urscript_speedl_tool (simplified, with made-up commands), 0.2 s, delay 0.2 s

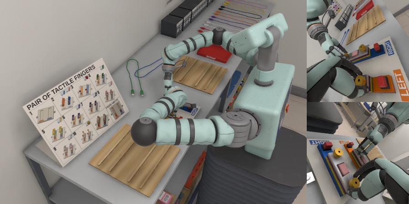R 86 930 1075, -1 100 0, -18 0 -98, 25, tips 13 20 104, 18 58 105, 3 59 105. L 107 932 942, 1 100 -2, 8 -2 -100, 26, tips 13 -20 104, 18 -59 106, 4 -59 105. Base. Camera 1847, 1 68 74, 100 -1 0

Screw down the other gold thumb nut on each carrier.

right: speedl(in_tool([-0.003, -0.001, 0.001, 0.00, -0.03, -1.92]), a=5)
right: rq_move(172)
right: set_thumb([0.000, 0.000, 0.000])
right: set_index([0.000, 0.000, 0.000])
right: set_middle([0.000, 0.000, 0.000])
left: speedl(in_tool([0.003, -0.002, -0.004, 0.05, 0.01, -1.90]), a=5)
left: rq_move(173)
left: set_thumb([0.000, 0.000, 0.000])
left: set_index([0.000, 0.000, 0.000])
left: set_middle([0.000, 0.000, 0.000])
set_base([0.000, 0.000, 0.00])
